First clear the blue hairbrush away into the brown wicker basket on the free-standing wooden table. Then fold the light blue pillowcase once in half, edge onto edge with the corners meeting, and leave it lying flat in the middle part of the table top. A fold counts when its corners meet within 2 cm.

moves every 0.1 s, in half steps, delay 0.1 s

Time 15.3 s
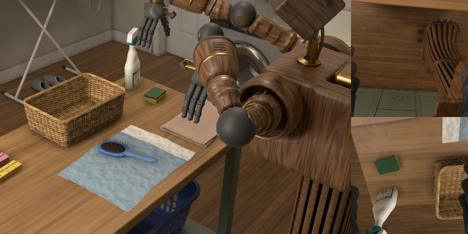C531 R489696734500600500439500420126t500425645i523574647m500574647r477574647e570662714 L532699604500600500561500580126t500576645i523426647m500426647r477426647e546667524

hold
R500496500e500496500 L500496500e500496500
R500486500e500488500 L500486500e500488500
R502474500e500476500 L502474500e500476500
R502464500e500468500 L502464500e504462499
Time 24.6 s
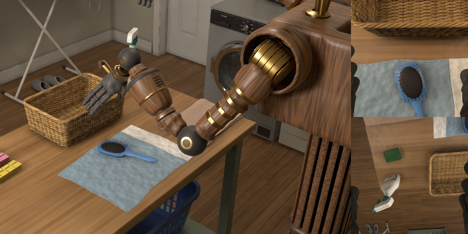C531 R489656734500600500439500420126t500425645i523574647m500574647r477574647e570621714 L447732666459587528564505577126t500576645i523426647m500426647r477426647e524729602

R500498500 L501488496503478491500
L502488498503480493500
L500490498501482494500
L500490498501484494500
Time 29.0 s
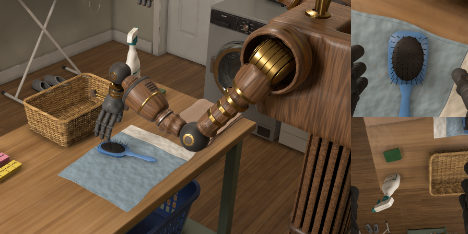C531 R489656734500600500439500420126t500425645i523574647m500574647r477574647e570621714 L452756661484598508538499593110t500564645i523437647m500437647r477437647e527730610

L506514497497500494500t500495500i500504500m500504500r500504500
L511528496494498489500
L517542495491498483500i500504500m500504500r500504500
L517550495491498481500t500494501
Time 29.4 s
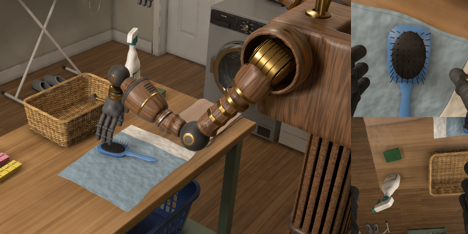C531 R489656734500600500439500420126t500425645i523574647m500574647r477574647e570621714 L454761660490599504537500593103t500561645i523440647m500440647r477440647e527730611

L513548496493500485500t500500499
L510542496496500490500t500494501i500504501m500504501r500504501
L508536499t500484501i500510501m500510501r500510501
L506534499t500497500i500502500m500502500r500502500
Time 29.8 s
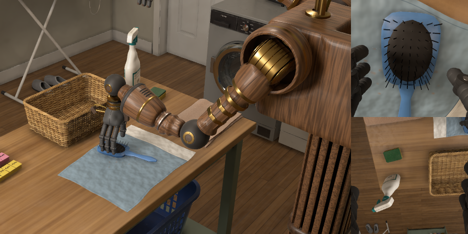C531 R489656734500600500439500420126t500425645i523574647m500574647r477574647e570621714 L457771659500600500536500593096t500557646i523443647m500443647r477443647e527730613

L504534497t500506499i500497499m500497499r500497499
L500530498
L500516500
L500504500
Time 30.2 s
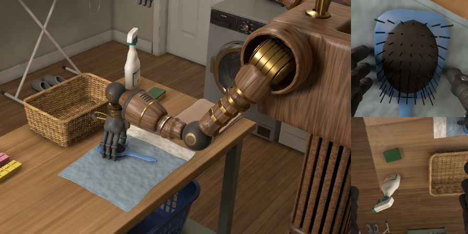C531 R489656734500600500439500420126t500425645i523574647m500574647r477574647e570621714 L457778659500600500537500593097t500558646i523443647m500443647r477443647e529731613

hold
Lt500502499i500499500r500499500
Lt500495500i500504500m500504500r500504500
Li500505500m500505500r500505500
Li500505500m500505500r500505500
Li500505500m500505500r500506500
Li500506500m500505500r500506500
Lt500497500i500506500m500506500r500506500
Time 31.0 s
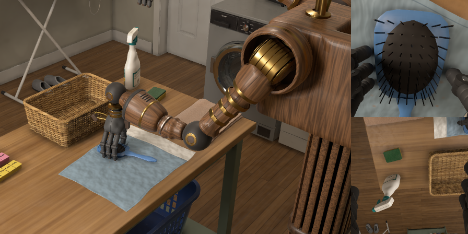C531 R490656734500600500439500420126t500425645i523574647m500574647r477574647e570621714 L457778659500600500537500593091t500556645i523447646m500448646r477447646e529732613

Lt500496500i500506500m500506500r500506500
Lt500495500i500506500m500506500r500506500
Lt500495500i500506500m500506500r500506500
Lt500495500i500506500m500506500r500506500
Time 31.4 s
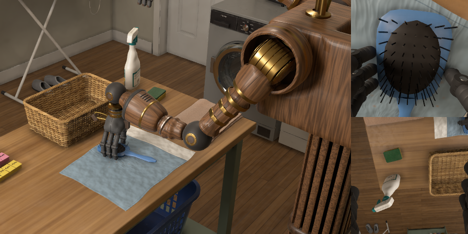C531 R490656734500600500439500420126t500425645i523574647m500574647r477574647e570621714 L457778659500600500537500593084t500554645i523452646m500453646r477452646e529732613

Lt500495500i500506500m500506500r500506500
Lt500494500i500506500m500501500r500506500
Lt500499500
Li500501500r500506500
Lt500493500i500503500m500503500r500503500
Lt500484500i500507500m500508500r500507500
